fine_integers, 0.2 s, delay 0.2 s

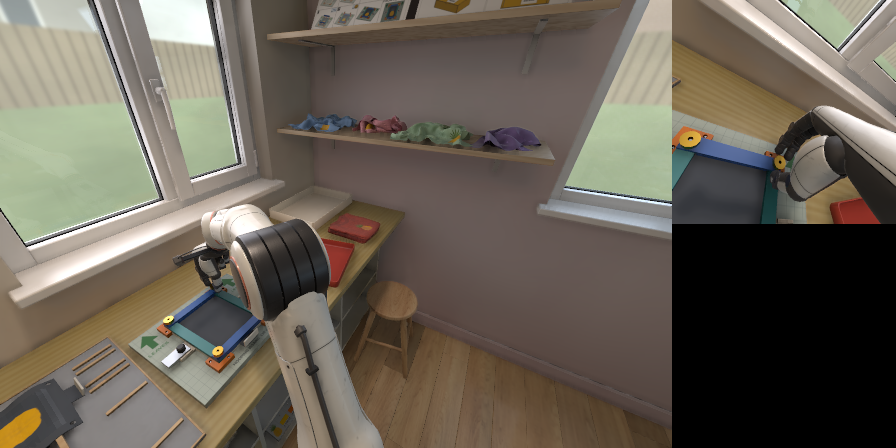R 755 -50 867, 0 1 -100, 100 4 0, 29, tips 21 41 176, 34 92 178, 9 92 177, -14 57 92, -31 56 82. Base. Camera 9 94 1452, 64 -59 -49, -68 -73 0
75456,-5004,86739,-21680,-22597,-83,2936,2125,4116,17635,3374,9187,17776,908,9177,17747,-1428,5740,9186,-3060,5623,8222,0,0,0

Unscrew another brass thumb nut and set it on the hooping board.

75514,-4818,86851,-25315,-18589,76,2913,2094,4168,17641,3374,9124,17775,911,9185,17744,-1398,5726,9384,-2962,5510,8499,-6,8,1
